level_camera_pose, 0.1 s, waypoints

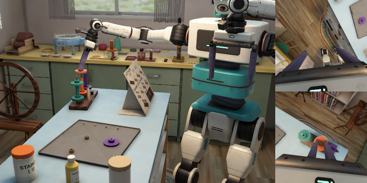R -322 460 1777, -36 93 -8, -22 0 97, 25. L 330 318 1093, 0 100 0, -81 0 59, 128. Base. Camera 1419, 0 32 95, 100 -1 0
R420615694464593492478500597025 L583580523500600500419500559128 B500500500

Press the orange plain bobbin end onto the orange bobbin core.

R420622694464593492477500597000 L582579523
